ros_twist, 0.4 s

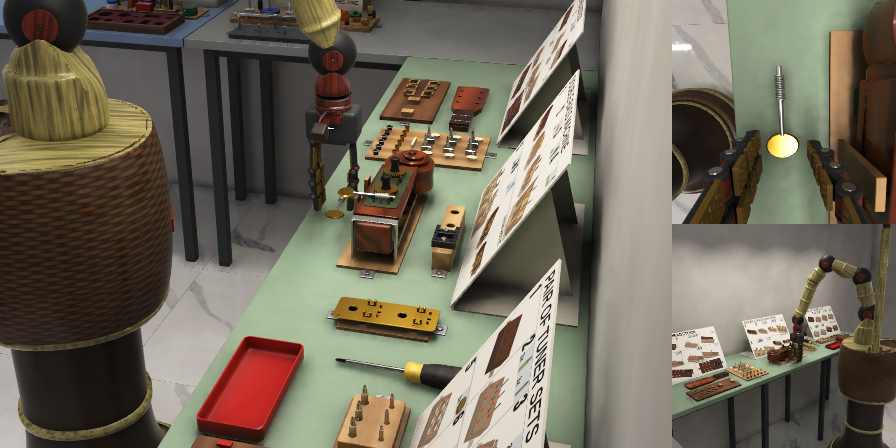R 499 -7 38, 2 4 -100, 91 -41 0, 46. Camera 243 -1487 779, 15 87 -47, 98 -17 0

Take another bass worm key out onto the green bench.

twist: {linear: {x: -0.002, y: -0.008, z: 0.190}, angular: {x: 0.00, y: -0.02, z: -0.15}}
gripper: {position: 0.046}
